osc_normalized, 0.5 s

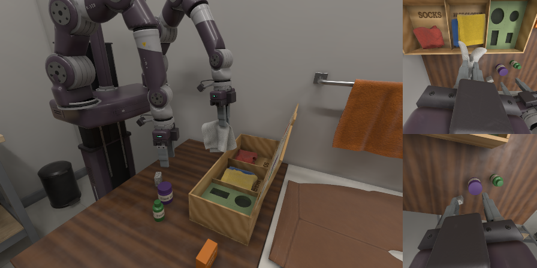R 339 -88 176, 3 0 -100, 36 -93 1, 57. L 471 98 276, 11 -2 -99, -17 -99 0, 12. Base. Camera 734 -532 532, -46 79 -41, 87 50 -1

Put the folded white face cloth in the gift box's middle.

[-0.027, 0.000, 0.010, 0.001, -0.005, 0.000, -0.21, -0.030, 0.001, 0.014, -0.001, 0.001, 0.001, 0.85, 0.073, 0.000, -0.002]
